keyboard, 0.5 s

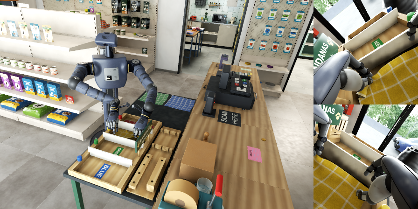R -243 862 1138, 15 91 -38, -15 -36 -92, 25, tips 15 19 124, 15 74 126, 6 44 74, -10 40 66, -21 39 59. L -95 862 1091, -15 98 -10, 33 14 93, 0, tips 16 -39 125, 22 -50 126, 7 -48 126, -10 -43 56, -22 -42 51. Base. Camera 929, 3 49 87, 100 -5 0

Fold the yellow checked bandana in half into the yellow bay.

R> d1 f12 w5 q7 j5
